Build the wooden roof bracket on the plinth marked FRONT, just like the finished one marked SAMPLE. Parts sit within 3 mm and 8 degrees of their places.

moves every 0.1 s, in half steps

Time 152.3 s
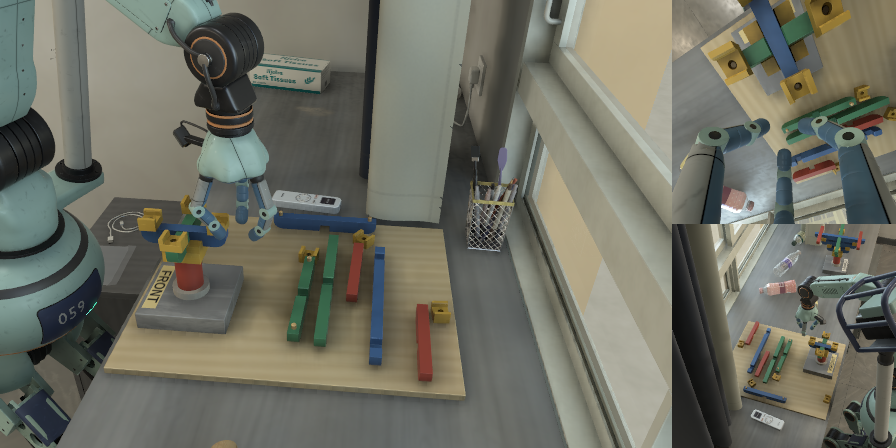C532 R468617431500600501589500545038t500473646i523513647m477514647e395517460

R544548486500536500500
R544554486498536498500
R544562486498536498500
R544568486500534500500
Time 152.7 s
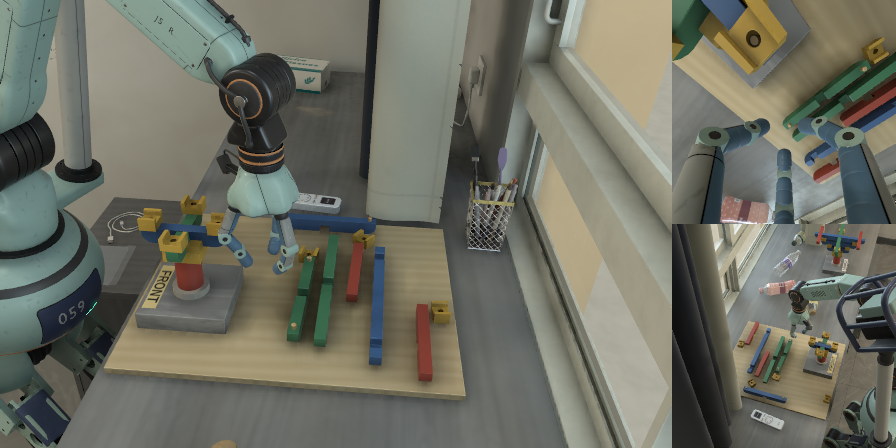C532 R478629428500600500598500519038t500473646i523513647m477514647e407523455

R544570486500534500500
R538566489500530498500
R532560490498524498500
R523548493498518500500
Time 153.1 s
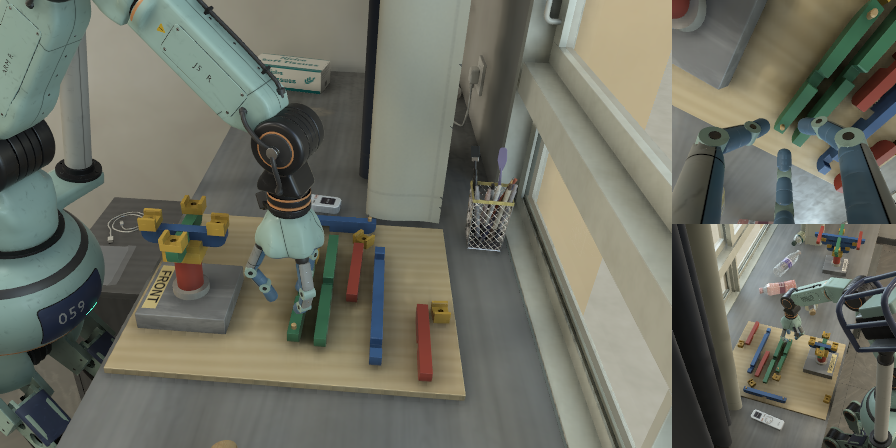C532 R486643425500600500600500496038t500473646i523513647m477514647e419531451

R515534496500512500500
R506522497500506498500
R502510498
R500504500
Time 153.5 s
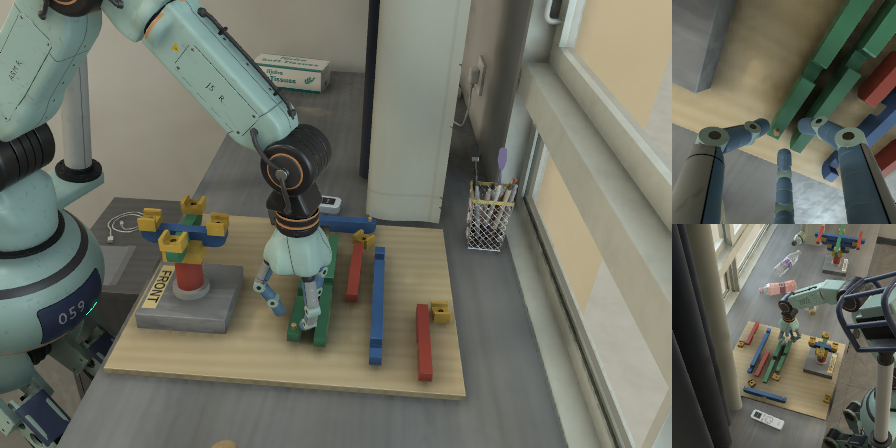C532 R488648424500600500600500491038t500473646i523513647m477514647e423534449

hold
hold
R500500500
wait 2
R500506502t500501500i496498499m502498499
R500514502500502500500t500502500i495497498m504497499
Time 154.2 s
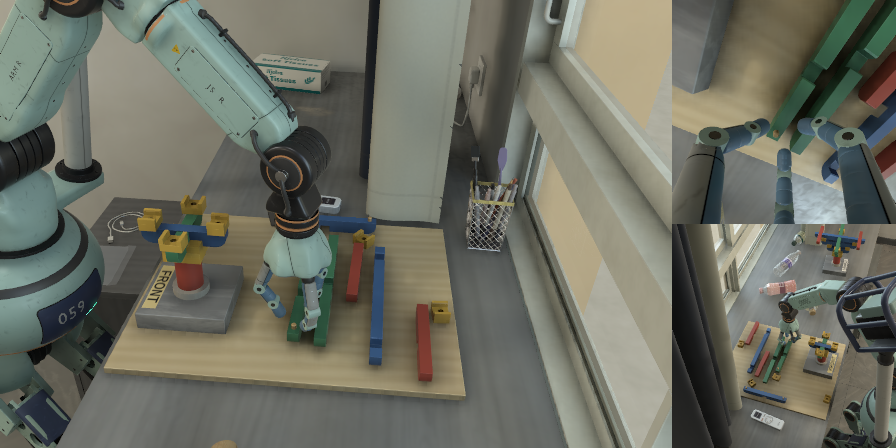C532 R489650424500600500600500491036t500473646i522513647m477513646e423534449

R500516502t500501500i497498499m502499500
R500516502t500502500i497498499m503498500
R500518502t500501500i499500500m501500500
R500520500t500502499i498499499m502499499
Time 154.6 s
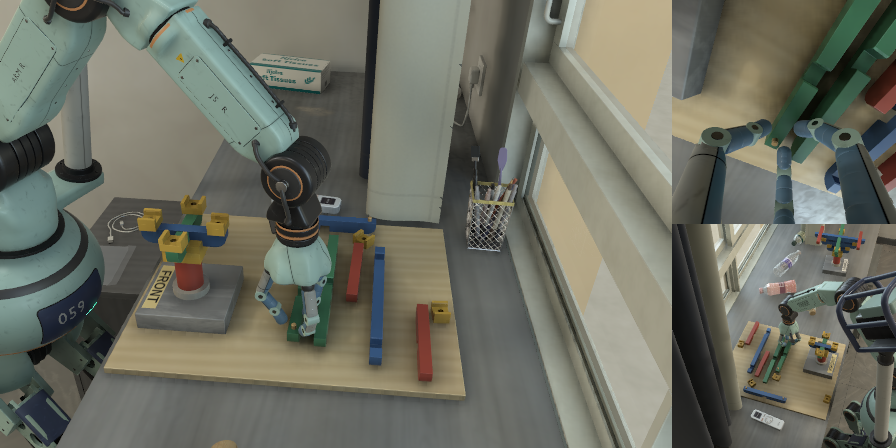C532 R488653425500600500599500490030t500475646i519511646m480512646e425535449

R500516500t500500501i503502501m499501501
R498512500
Rt500499501m498501501
hold
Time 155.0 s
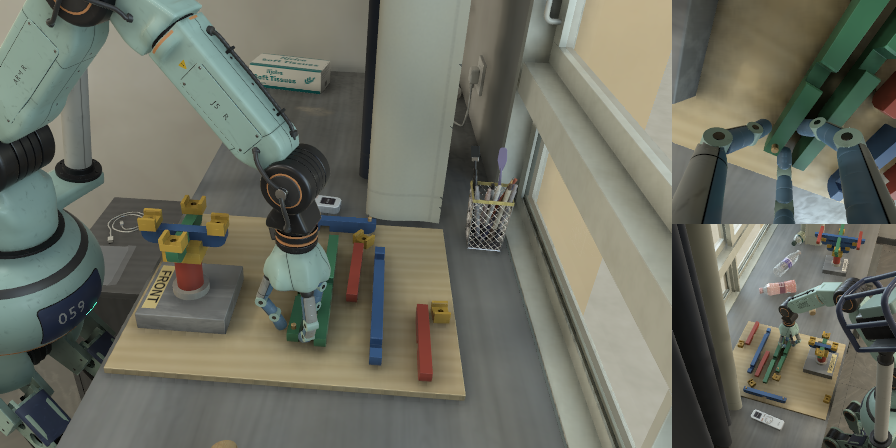C532 R488655425500600500599500490034t500475647i521513647m479513647e426536449

hold
Rt500506500i491495500m505497500
Rm504497500
Ri496497500m505497500
Rt500500499i496497500m505497500
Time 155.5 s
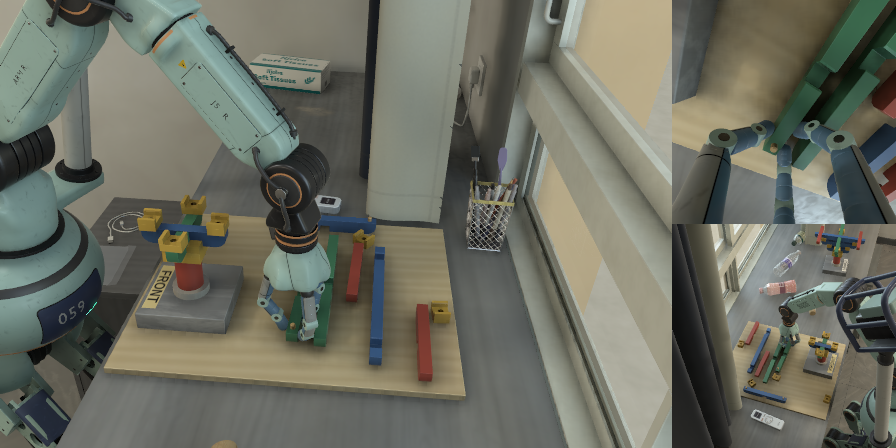C532 R488655425500600500599500490024t500479647i516510647m483510647e426536449

Rt500503499i498497499m502499499
Rt500515493i483489490m515490491
Rt500527486i471482478m527484480
Rt500533479i466478469m532479472
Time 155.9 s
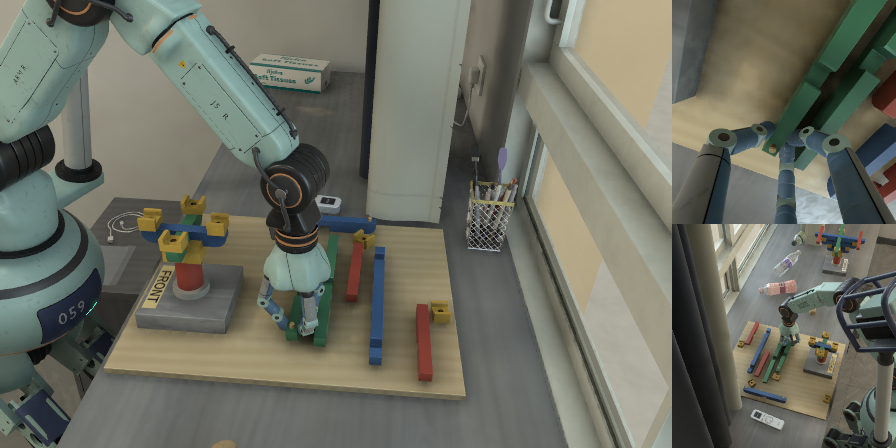C532 R488655425500600500599500490011t500480646i505508643m493508642e426536449

R500490500t500532480i474480474m526481476
R500474500t500531481i476480476m524481478
R500448500
R496422501t500530482i476480477
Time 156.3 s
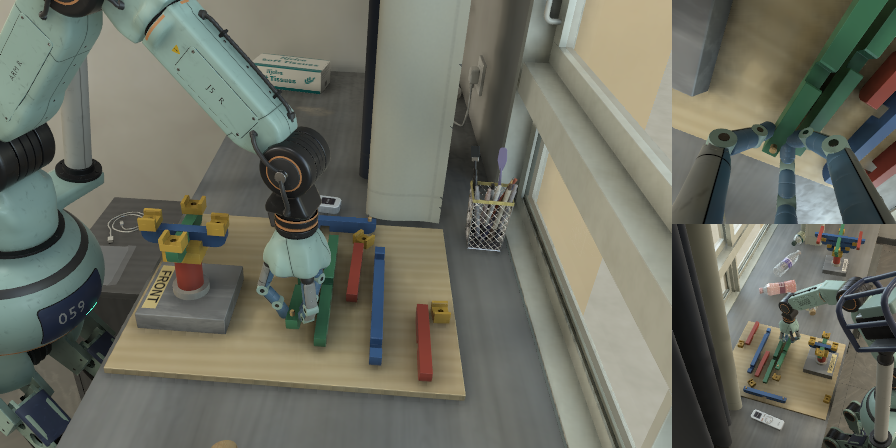C532 R488647425500600500599500490010t500481646i504509642m494509642e423534450

R488408500502500502500m523482479
R476406499i477480477
R468408498
R462406499502500500500
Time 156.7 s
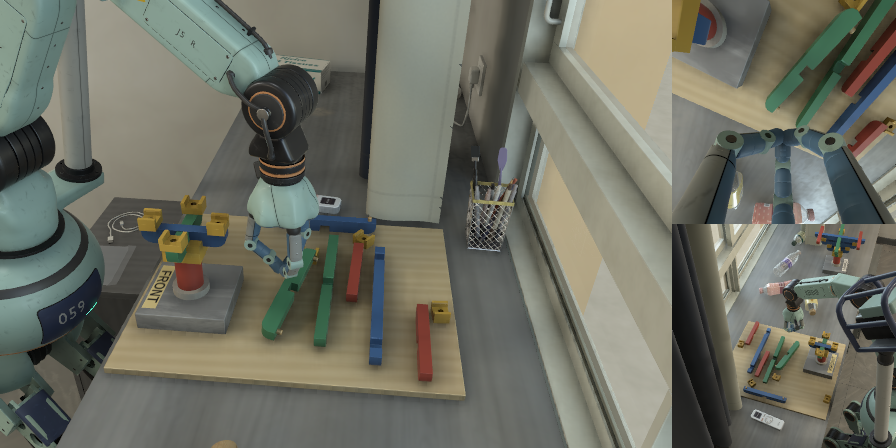C532 R483627425500600500599500490000t500493641i504502641m494502641e412526453

R456412498504498503500t500516491i478487482m521489484
R454418498t500490506i509505506m492506506
R470450500502500502500t500495503i501501502m499502503
R488484500t500493504i508505505m494505505
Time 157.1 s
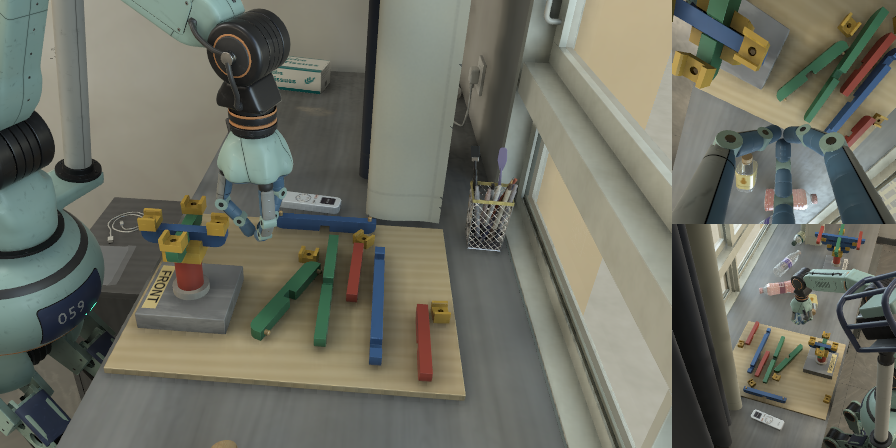C532 R475612425500600502600501490004t500487645i507504644m491504644e401520457

Rt500498502
R502500500500500500500t500495502i508504502m494504502
Rt500490501i512506501m490506501
Rt500490500i510505500
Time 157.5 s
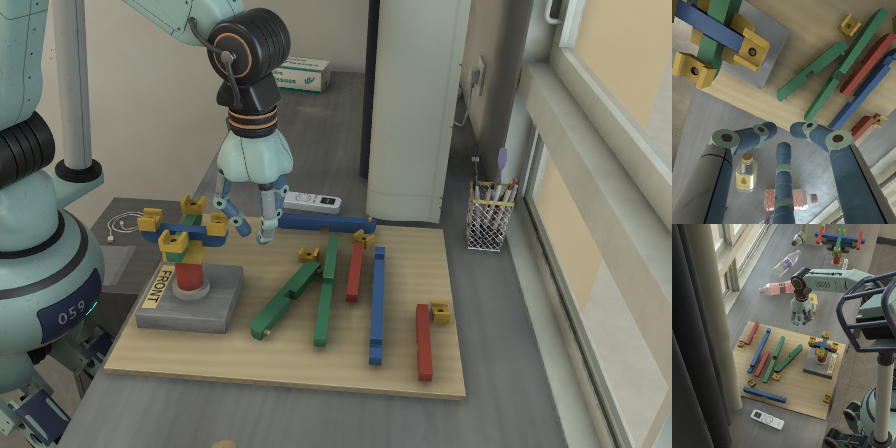C532 R475612425499600502600501490023t500480647i517509647m483509647e401520457

Ri507504500
hold
hold
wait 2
R500486502500502500500t500492500i507504500m493504500
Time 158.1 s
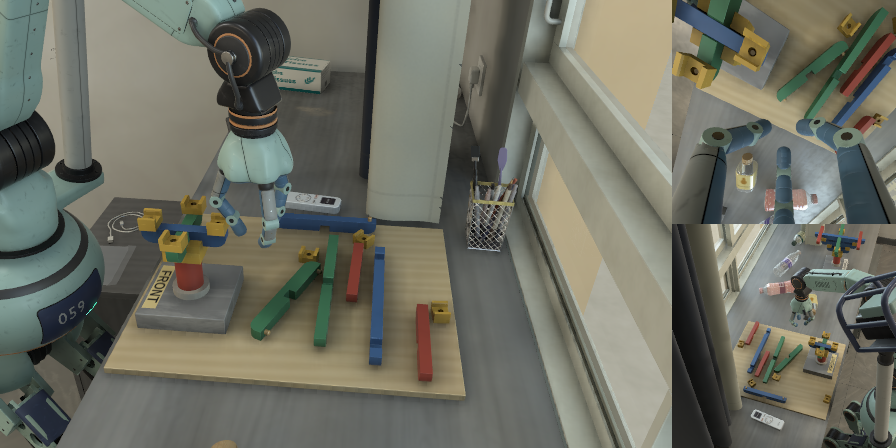C532 R475612425499600502600501490033t500475647i521512646m479512647e401520457

R501466506500506500500
R504442513500514500500t500494500
R507424519498518500500
R507416521498520500500
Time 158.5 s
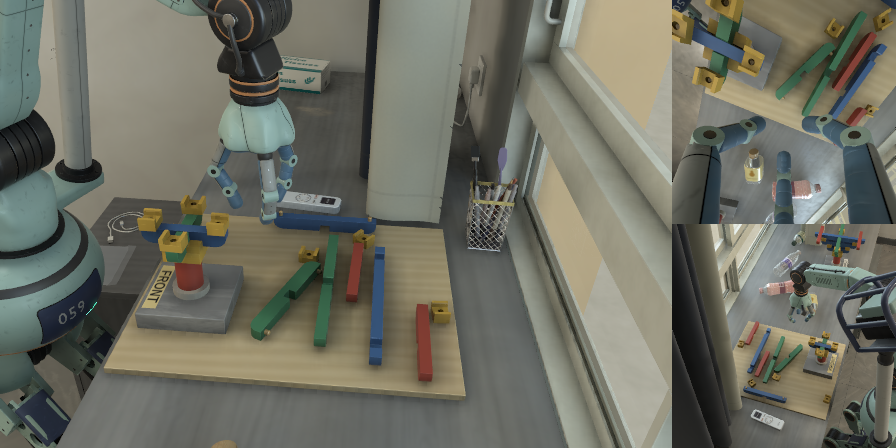C532 R476601427500600501598501481048t500468647i528516647m472516647e397518459

R507418523500522500500
R507432521500520500500
R507456519500518500500
R508490517500516500500
